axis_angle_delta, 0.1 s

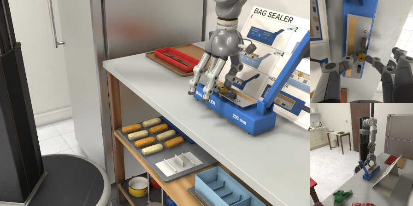R 744 -175 95, 0 0 -100, -74 -67 0, 20, tips 0 -23 176, 30 95 176, 0 21 178, -30 96 176. Base. Camera 666 -1195 547, -11 88 -46, 99 12 -1

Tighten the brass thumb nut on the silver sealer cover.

position: 0.1 0.1 0.1; rotation: 0.00 0.00 -1.00 27.0; gripper: 0.6; thumb: 0.0 0.9 -0.3; index: 0.0 0.0 0.0; middle: 0.0 -1.4 -0.6; ring: 0.0 0.0 0.0
base: 0.0 0.0 0.0
